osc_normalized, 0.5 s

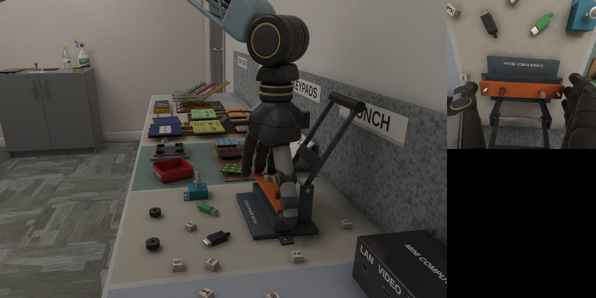R 793 -76 58, 0 0 -100, -5 100 0, 152, tips 0 -100 172, 30 100 173, 0 97 174, -30 100 173. Camera 630 -661 351, 11 94 -33, 99 -12 -1

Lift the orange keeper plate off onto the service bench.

[0.000, 0.000, 0.000, 0.000, 0.000, 0.000, -1.00, 0.000, 0.030, 0.009, 0.000, -0.091, 0.028, 0.000, 0.003, -0.001, 0.000, -0.091, 0.028]
